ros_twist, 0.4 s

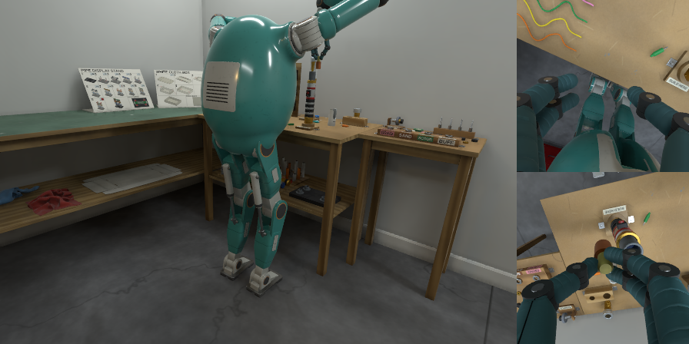R 352 -113 1141, -1 -1 -100, 17 99 -1, 5, tips 0 -12 145, 12 9 146, -12 10 147. L 316 179 1022, 2 1 -100, 38 -93 0, 50, tips 0 34 145, 12 -33 146, -12 -33 147. Base. Camera -1064 -870 1074, 75 58 -32, 63 -78 3

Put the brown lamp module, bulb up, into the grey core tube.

right_twist: {linear: {x: 0.047, y: 0.084, z: 0.002}, angular: {x: 0.00, y: 0.01, z: 0.03}}
right_gripper: {position: 0.000}
right_thumb: {thumb_x: 0.000, thumb_y: 0.000, thumb_z: 0.000}
right_index: {index_x: 0.000, index_y: 0.000, index_z: 0.000}
right_middle: {middle_x: 0.000, middle_y: -0.002, middle_z: -0.003}
left_twist: {linear: {x: 0.000, y: 0.000, z: 0.000}, angular: {x: 0.00, y: 0.00, z: 0.00}}
left_gripper: {position: 0.051}
left_thumb: {thumb_x: 0.000, thumb_y: 0.000, thumb_z: 0.000}
left_index: {index_x: 0.000, index_y: 0.000, index_z: 0.000}
left_middle: {middle_x: 0.000, middle_y: 0.000, middle_z: 0.000}
cmd_vel: {linear: {x: 0.000, y: 0.000}, angular: {z: 0.000}}
